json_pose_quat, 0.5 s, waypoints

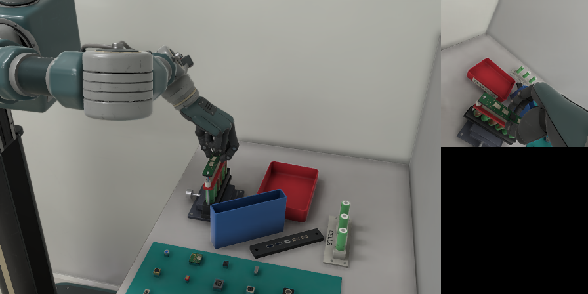R 445 18 944, 2 0 -100, 100 -4 2, 16, tips 15 31 124, 24 62 125, 6 62 125, -10 40 60, -21 40 54. Base. Camera 655 -917 1568, -18 83 -54, 98 21 0
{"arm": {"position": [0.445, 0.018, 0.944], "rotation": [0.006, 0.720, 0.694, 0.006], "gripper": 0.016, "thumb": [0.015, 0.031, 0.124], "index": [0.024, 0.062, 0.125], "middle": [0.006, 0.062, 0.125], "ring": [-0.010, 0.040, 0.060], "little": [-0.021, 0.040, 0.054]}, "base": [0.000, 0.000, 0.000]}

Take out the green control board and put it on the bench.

{"arm": {"position": [0.433, 0.077, 0.984], "rotation": [0.005, 0.725, 0.689, 0.006], "gripper": 0.001, "thumb": [0.016, 0.047, 0.119], "index": [0.023, 0.054, 0.122], "middle": [0.006, 0.053, 0.121], "ring": [-0.010, 0.042, 0.056], "little": [-0.021, 0.042, 0.051]}}
